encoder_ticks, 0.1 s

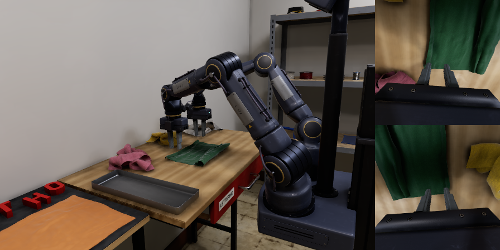R joints -19 40 -4 74 -17 74 -70, 536 -116 860, -3 0 -100, 100 2 -3, 29. L joints -23 41 -9 74 -14 74 -68, 534 98 860, -3 0 -100, -100 -2 3, 28. Torso joints 358. Base. Camera -106 1013 1219, 52 -82 -24, -85 -53 -3
1836,2499,2001,2889,1859,2895,1254,29,1781,2510,1948,2889,1892,2885,1280,28,358,0,0,2048

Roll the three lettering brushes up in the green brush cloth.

1852,2512,1999,2860,1853,2890,1235,25,1806,2524,1947,2857,1889,2885,1253,25,358,0,0,2048
